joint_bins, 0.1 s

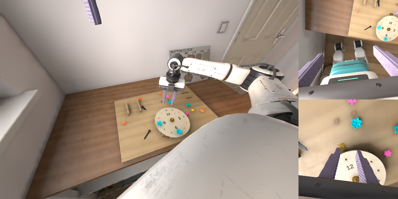R joints 57 74 -60 105 -98 91 80, 412 -405 93, -1 1 -100, -78 -63 0, 40. L joints 150 -3 -103 55 -31 112 -117, 340 -30 531, 0 0 -100, 0 -100 0, 128. Torso joints 330. Base. Camera 136 -49 543, 57 -43 -70, -60 -80 0

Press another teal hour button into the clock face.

129 126 128 111 127 126 116 79 128 128 128 128 128 128 128 255 128 128 128 128
